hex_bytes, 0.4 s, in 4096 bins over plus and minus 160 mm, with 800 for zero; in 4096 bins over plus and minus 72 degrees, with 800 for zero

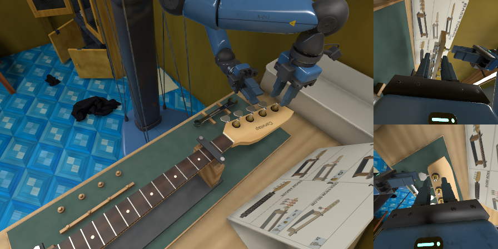R 291 406 435, 0 100 0, 42 0 -91, 30. L 259 481 510, 37 1 -93, 1 -100 0, 29. Base. Camera 605, 4 78 62, 100 -6 0

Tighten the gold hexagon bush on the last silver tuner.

5B97547237FA8068012E58017FF5AF803800802000800800800
